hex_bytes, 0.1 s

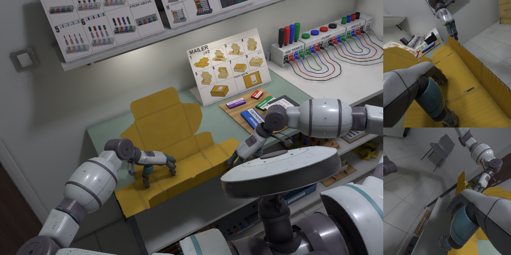R 107 1049 982, -9 97 21, -92 0 -40, 72, tips 21 11 153, 30 104 154, 5 104 155. L -250 1057 949, -1 100 2, -85 0 -52, 99, tips 21 0 153, 30 -116 155, 5 -121 154. Base. Camera 1879, -7 64 76, 99 11 0

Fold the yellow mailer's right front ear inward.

7398348147FC8527FD63C8008008008008008008008008008008008008008008002AD800800800800800800800800800800800800
